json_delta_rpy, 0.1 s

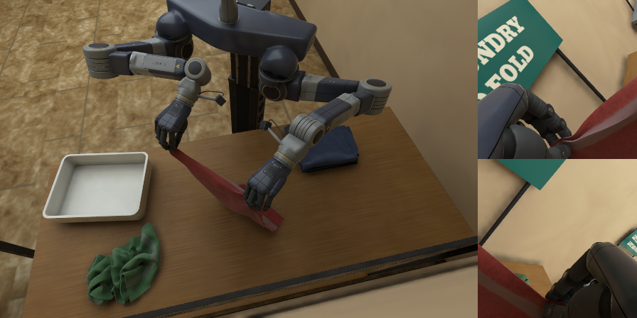R 452 33 424, 42 -6 -91, 91 2 42, 1, tips 15 36 125, 19 52 126, 3 53 125, -13 47 121, -28 49 109. L 492 329 421, 42 -5 -91, -87 27 -41, 2, tips 14 -37 124, 23 -54 126, 4 -54 126, -13 -47 122, -28 -49 109. Base. Camera 726 426 1079, -44 -25 -86, -48 88 -1

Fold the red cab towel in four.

{"right": {"position": {"x": -0.3, "y": 0.3, "z": 11.4}, "grip": 0.00}, "left": {"position": {"x": 0.1, "y": -0.4, "z": 11.6}, "grip": 0.00}}
